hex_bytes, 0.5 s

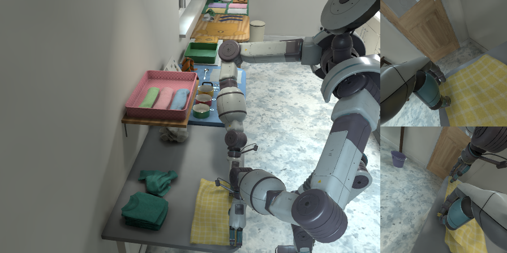R 206 1133 1131, -1 100 -3, -18 -3 -98, 1, tips 22 49 151, 29 71 153, 6 71 153. L 170 1131 872, 0 100 2, 7 -2 100, 47, tips 21 -25 153, 30 -93 155, 6 -93 154. Base. Camera 1892, -1 56 83, 100 1 0

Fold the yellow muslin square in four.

800800800800800800FFF8008008008008008008008008007FE84880C800800800AF77FC7C68047FD7EF7FA80485F806800800800
